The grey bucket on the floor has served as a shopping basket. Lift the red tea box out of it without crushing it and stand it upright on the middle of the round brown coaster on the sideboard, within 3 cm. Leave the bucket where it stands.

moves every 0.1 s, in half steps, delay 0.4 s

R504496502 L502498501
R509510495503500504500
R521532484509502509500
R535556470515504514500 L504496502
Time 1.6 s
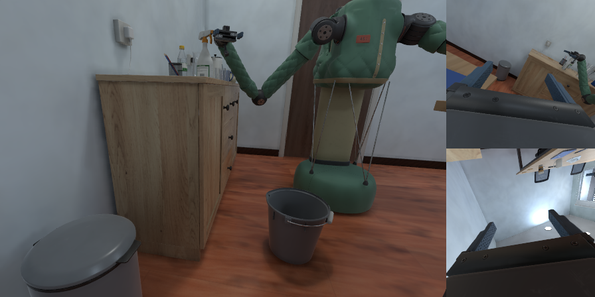C517 R507437521520507402598504520110e568517635 L694441397400507494493482598110e843478473

R545576462521504521500
R553588457523502525500
R553588457524502528500
R553590455523500531500
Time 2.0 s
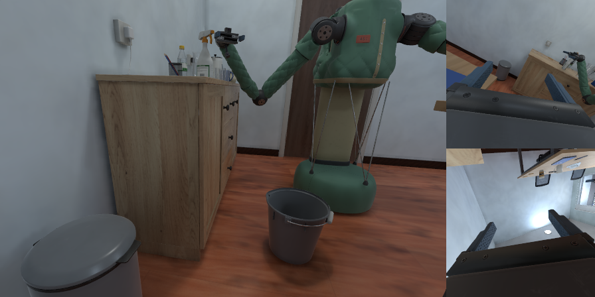C517 R512447516517517403598510519110e571517637 L694441397400507494493482598110e843478473

R553588457521498530500
R553588457521496530500
R552584459518496531500
R553588457520494532500
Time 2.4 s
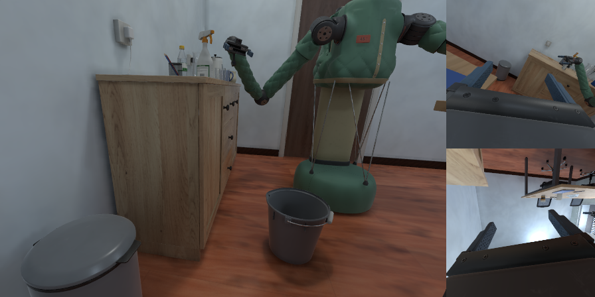C517 R523467506511536407594527522110e575517644 L694441397400507494493482598110e843478473

R553588457520492532500
R553584457518488531500
R553586457518488531500
R553586457518486531500
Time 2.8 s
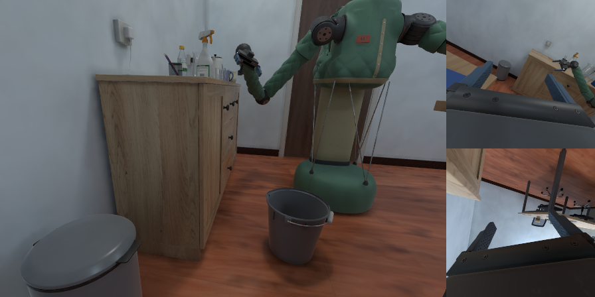C517 R533484498505549413586543529110e576516647 L694441397400507494493482598110e843478473

R553586457517484529500e474494476
R550584458517484529500e472496471
R552584459517482529500e471500463
R552582459515482528500e474502458
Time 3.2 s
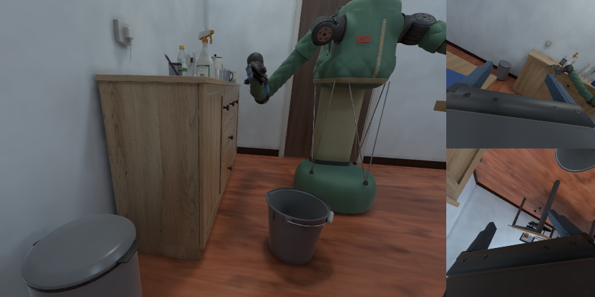C517 R544504487499561421570557543110e574515645 L694441397400507494493482598110e843478473

R553582457515480528500
R553582457515478528500
R552584459516476526500 L501498503
R548584461514476525500e476508444
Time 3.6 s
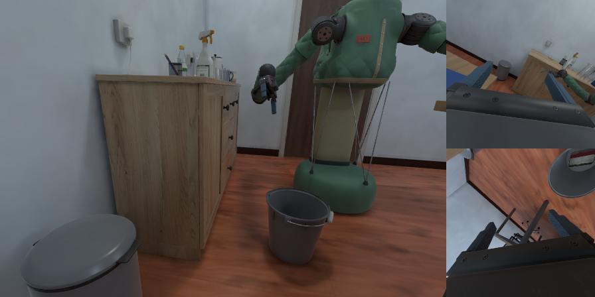C517 R555523478495570429550564558110e569515639 L694441397400507494493482598110e843478473

R547586463514474525500
R544588466515474523500
R541588467514472522500
R537588469514472522500e490510444
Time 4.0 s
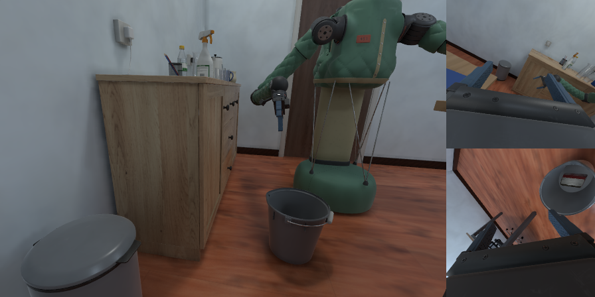C517 R567545467491577437522564574110e564516629 L694441397400507494493482598110e843478473

R537590471514472522500e491510442
R533590474514472520500e495510442
R531592477515470519500e497512443
R524586483517472515500e494508439
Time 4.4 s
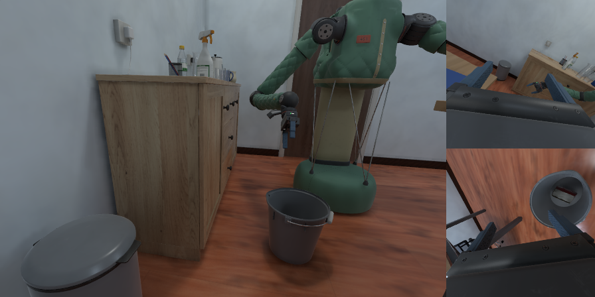C517 R575563461490581442499558582110e562519617 L694441397400507494493482598110e843478473

R521578488522474511482
R521576490527474509500
R519572494529474505500
R515566496529474501500
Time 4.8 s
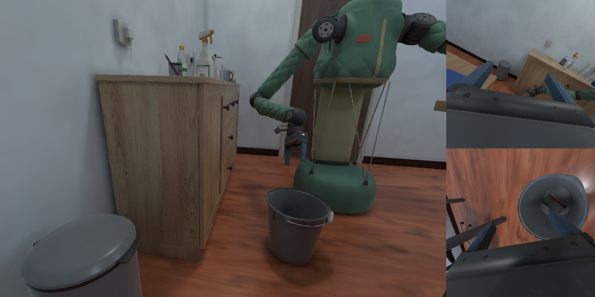C517 R581583455489586450473546585110e561521606 L694441397400507494493482598110e843478473

R512564499530476499500
R512562499528476498500
R512562499529474496500
R511562501529474494500
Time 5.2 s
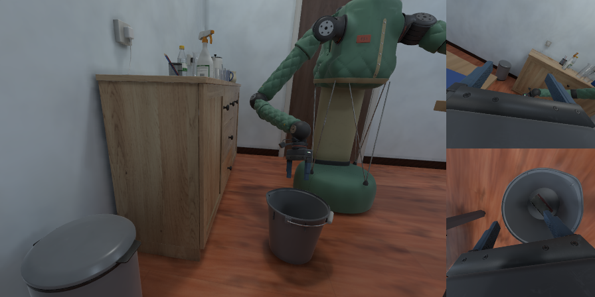C517 R585600454494594467454527585092e560521592 L694441397400507494493482598110e843478473

R510562503528474494500
R509562504526474493500
R507564504525474490500
R507568504523472489500
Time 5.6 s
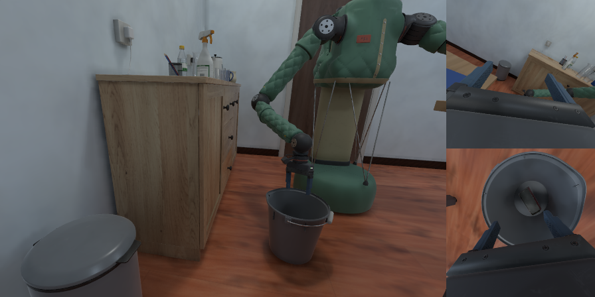C517 R587614453500599488439510579092e562523578 L694441397400507494493482598110e843478473

R504570504519470489500e530508430
R504578506516474490500
R500586504512484493500
R503582504509492495500
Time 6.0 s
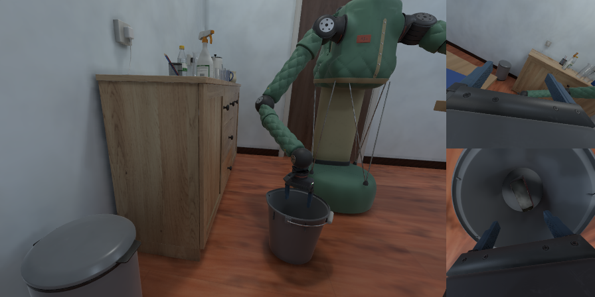C517 R589629454508599507424501565092e567525565 L694441397400507494493482598110e843478473

R502564501
R501540503
R499514502
hold
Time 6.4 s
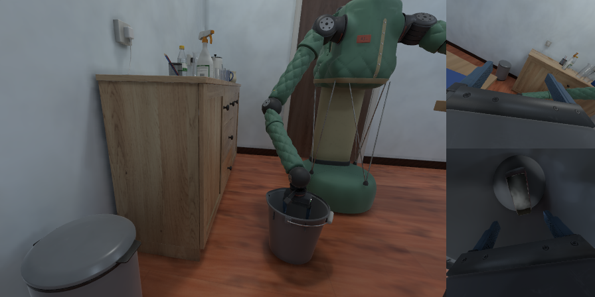C517 R589650455512597519416500554092e576528552 L694441397400507494493482598110e843478473

hold
hold
hold
hold
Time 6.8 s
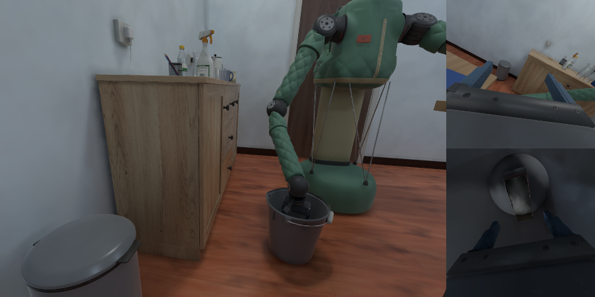C517 R589653455512597519416500554092e579529550 L694441397400507494493482598110e843478473

R500496500
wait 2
R499496502
R499502502 L501502503
R500516500e506518487 L501516503e492524498
R500532500e506536487 L499534502e493542496
R499542502e507544490 L499542502e491550496
R500540500e507542490 L499538502e493546496
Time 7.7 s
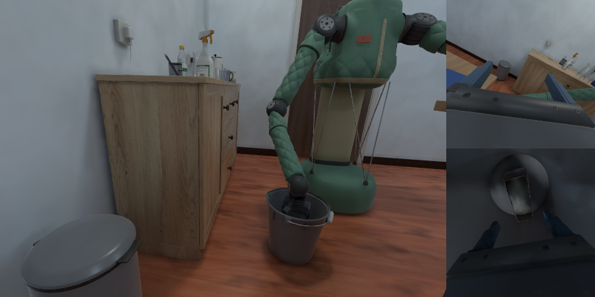C517 R589653455512597519416500554092e579529550 L694442397400507494493482598110e843478473

R500528500e503540495 L501528503e494540495
R500512500e503524495 L501512503
hold
hold
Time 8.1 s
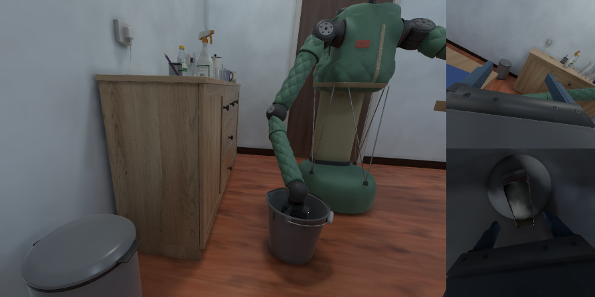C517 R589662455512597519416500554092e579537549 L694451397400507494493482598110e843487473

hold
hold
R498516504500500500497
R495534506
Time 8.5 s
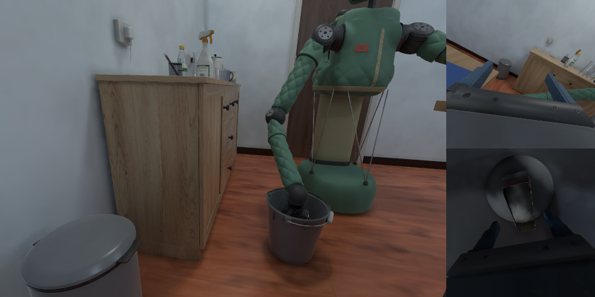C517 R589664455512597519416500554092e579540550 L694452397400507494493482598110e843489473

R495550506
R495558506
R500556504500498500497
R499546502
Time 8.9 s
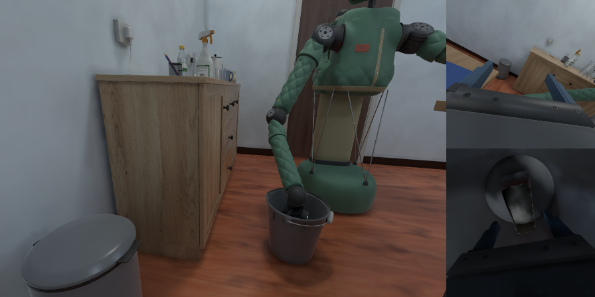C517 R588669455512597519416500554089e581541548 L694453397400507494493482598110e843489473

R500534500500500500497
R501520503
R500508500499500502497
hold
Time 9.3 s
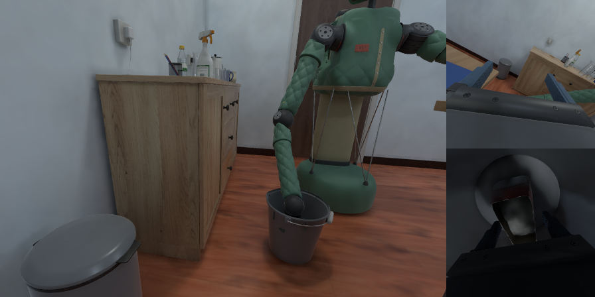C517 R588680456512597519416500554086e590543539 L694453397400507494493482598110e843489473

R500496500498500499497
hold
R499498502500500500497
hold
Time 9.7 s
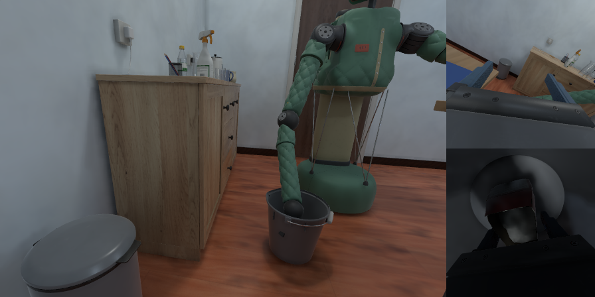C517 R588684456512597519416500554080e594543536 L694453397400507494493482598110e843489473

R502496501500500500497
hold
R499496502500500500497
hold
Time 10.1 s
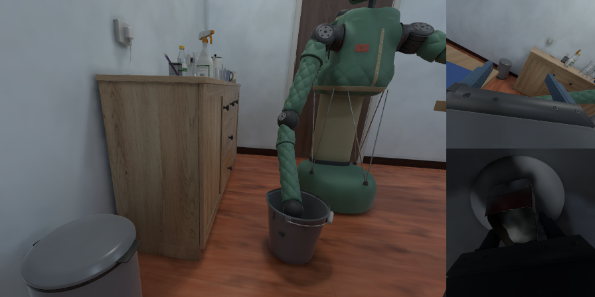C517 R588684456512597519416500554074e594543536 L694453397400507494493482598110e843489473

R500498500500500500497
hold
R500496500500500500497
hold
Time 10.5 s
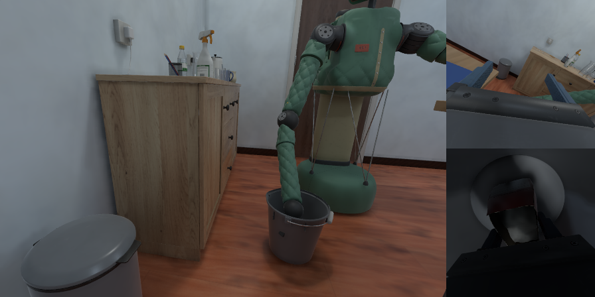C517 R588684456512597519416500554066e593543537 L694453397400507494493482598110e843489473

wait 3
L499496502
R502490501e508492488 L499490502e491500496
R502484501e508484488 L499484502e492492498
R499476502e509478487 L498476504e492486498
R500470500e512472486 L498472504e492480498
R500464500e511466487 L499466502e492472498
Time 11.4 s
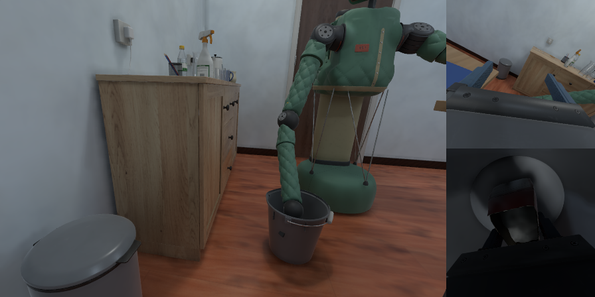C517 R588683456512597519416500554065e593543536 L694452396400507494493482598110e843489473

R500458500e510462489 L501460503e493468496
R499454502e505460494 L501454503e491466496
R499446502e500458500 L499446502e492462494
R502450501e504460496 L498452504e491464496
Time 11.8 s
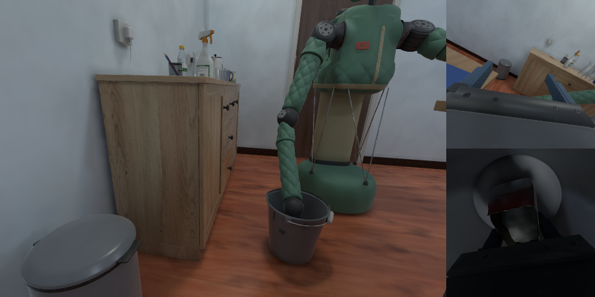C517 R588677456512597519416500554065e593537537 L694446397400507494493482598110e843483473

R501458498e512460486 L498458504e490466497
R500460500e512460484 L499462502e490468497
R500458500e511460487 L500460500e490466497
R499458502e510460489 L499458502e491468496
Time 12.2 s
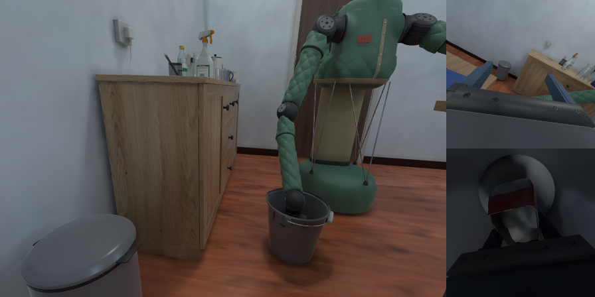C517 R588667456512597519416500554065e591528539 L694436397400507494493482598110e843474472

R501458503e511460487 L498458504e490468497
R499458502e511460487 L498458504e490468497
R500458500e512458486 L501458503e493466496
R500458500e512460484 L501460503e492466498
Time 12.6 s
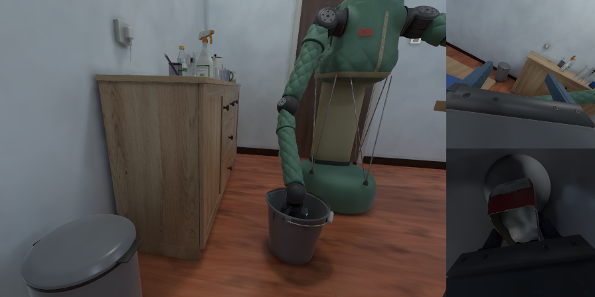C517 R588659456512597519416500554065e591520539 L694428396400507494493482598110e843466472

R502458501e512458484 L499460502e490468497
R500456500e509458487 L499456502e489466495
R500456500e508460488 L499456502e491466496
R499460502e512460486 L498460504e490468497
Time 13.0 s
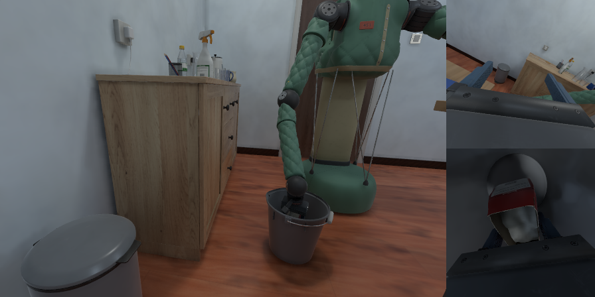C517 R588652456512597519416500554065e591512539 L694421397400507494493482598110e844457473

R499460502e514460485 L498462504e490468497
R500458500e512460486 L499460502e490468497
R502456501e511460487 L501456503e491466496
R499456502e511460487 L500458504e491466496
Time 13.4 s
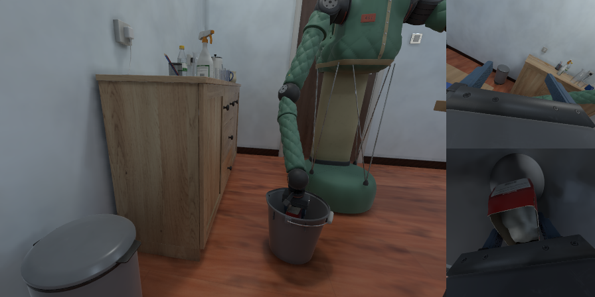C517 R588642456512597519416500554065e591503539 L694411397400507494493482598110e843449472

R499456502e512460486 L498458504e491466496
R500458500e511458483 L499458502e489468495
R502462501e513460482 L499460502e488470496
R499460502e512462484 L499462502e488470496
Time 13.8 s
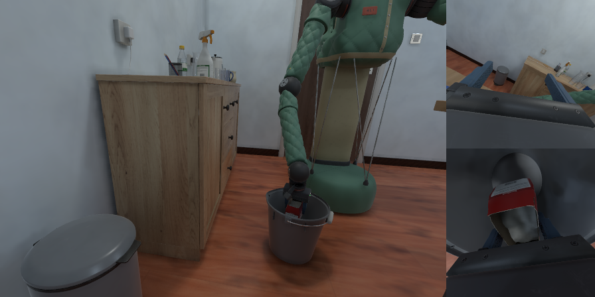C517 R588635456512597519416500554065e591495539 L694404397400507494493482598110e844440472

R499458502e512460486 L499460502e490468497
R500458500e512460484 L500458504e491468496
R502458501e512460484 L500458504e491468496
R501458503e512460484 L499460502e489468495
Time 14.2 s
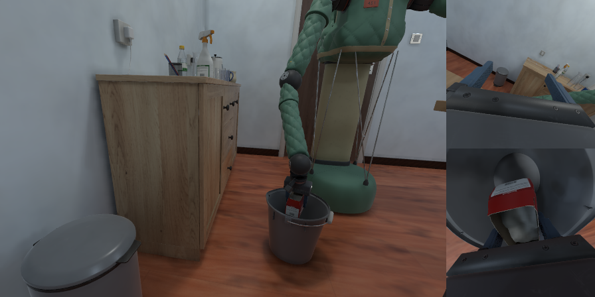C517 R588627456512597519416500554065e591487539 L694396397400507494493482598110e843432472

R499456502e510458485 L499458502e489466495
R500458500e511458483 L498458504e489466495
R500458500e513460482 L498460504e489468495
R499458502e512460484 L498458504e488468496
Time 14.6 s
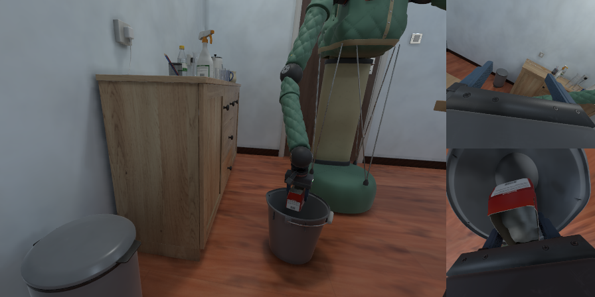C517 R588618456512597519416500554065e591478539 L694387397400507494493482598110e844424473

R499460502e513460482 L501460503e488470496
R499460502e513460482 L501460503e488468496
R502458501e513460482 L499460502e489468495
R499460502e513460482 L498460504e489468495
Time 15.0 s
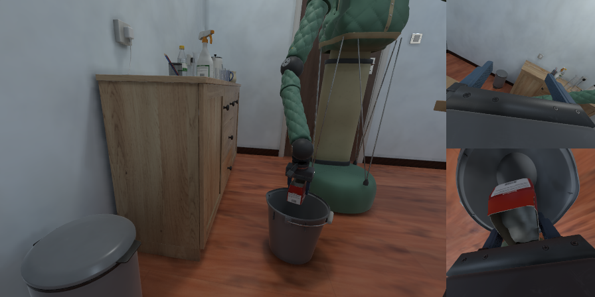C517 R588610456512597519416500554065e591470539 L694379397400507494493482598110e844415473

R500458500e512460484 L498460504e489468495
R499458502e512460484 L498460504e489470495
R501456503e512458484 L499458502e489468495
R501456503e513458482 L500458504e489466495
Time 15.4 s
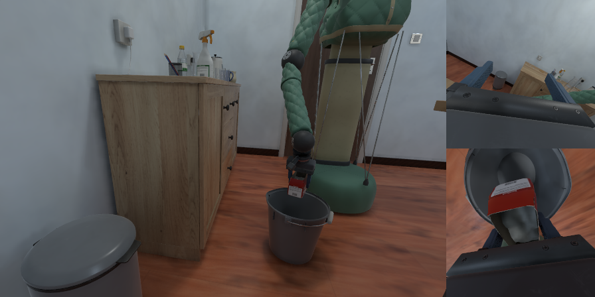C517 R588601456512597519416500554065e591462539 L694370397400507494493482598110e844407473

R500456500e514458480 L500458504e489466495
R499460502e516458477 L499460502e487470496
R499466502e521458470 L499466502e486472497
R501474503e524462469 L498474504e487476498
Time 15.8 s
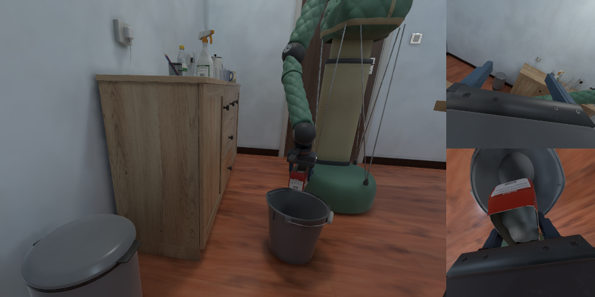C517 R588592456512597519416500554065e591453539 L694361397400507494493482598110e844399473

R502478501e520474474 L498480504e488484496
R500484500e515486478 L499486502e489494495
Re513494482
hold
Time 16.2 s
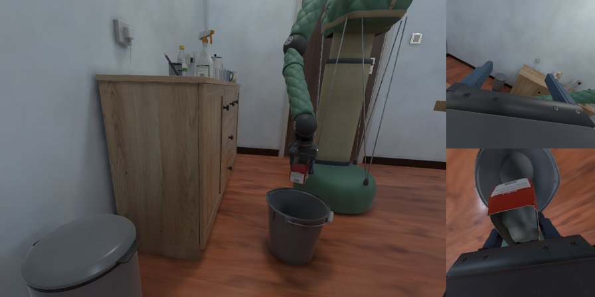C517 R588586456512597519416500554065e592445537 L694355397400507494493482598110e844391473

hold
R499472502497498501500
R497446501495496502500
R490422502487492505500
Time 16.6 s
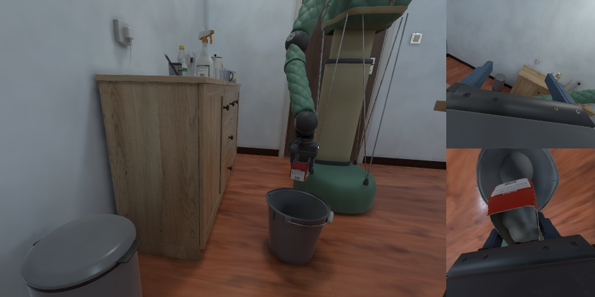C517 R588585456512597519416500554065e593444537 L694354396400507494493482598110e844390473

R487406503481490506500
R480394504475490510500
R475392501471490514500e419466578 L498496504
R469392505469488518500
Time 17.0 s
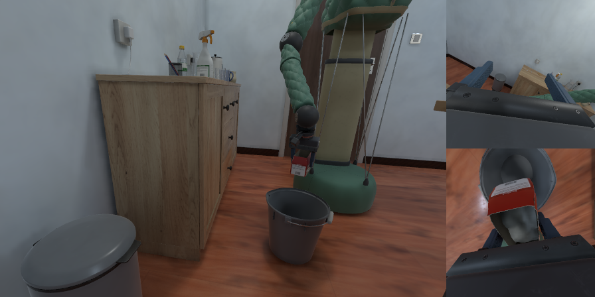C517 R587575456510598515414501551065e583443548 L694353396400507494493482598110e844390473

R466398506468488520500
R459400506468490520500 L502498501
R453398510469490523500
R447398512471490523500
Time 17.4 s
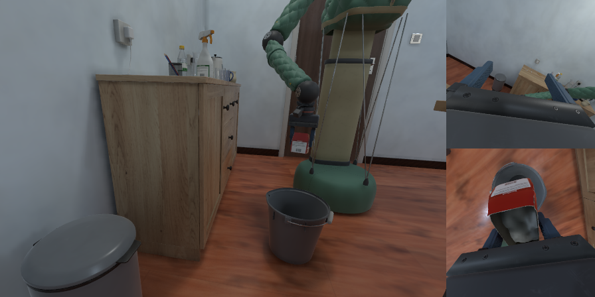C517 R581549456496600492409500542065e564436569 L694353397400507494493482598110e844390473

R444394515474490525500
R440390517481490524500e442438541
R442394518488490519500
R443394521497490514500
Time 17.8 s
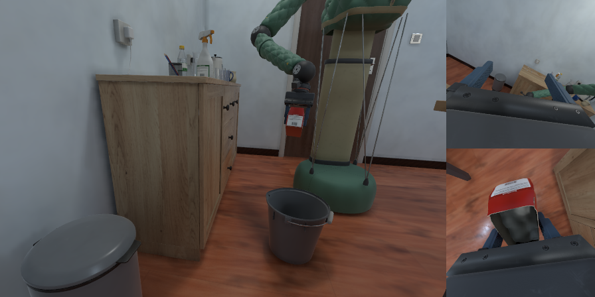C517 R572531458483594471407495537065e551426585 L694353397400507494493482598110e844390473

R445394522504490511500
R441394524506490510500
R440398526506490510500
R435402528506490510500
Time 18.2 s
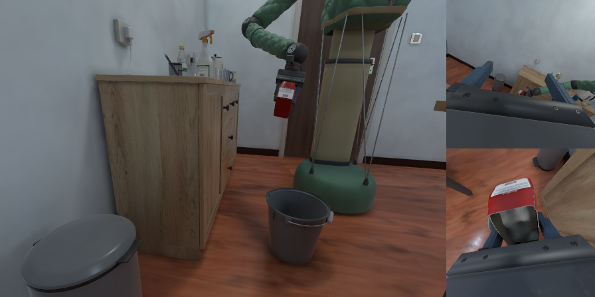C517 R559508462473588461406484530065e537410594 L694353397400507494493482598110e843390473

R432406529508492511500
R424410532508492511500
R419418534508492511500
R415426536508492511500
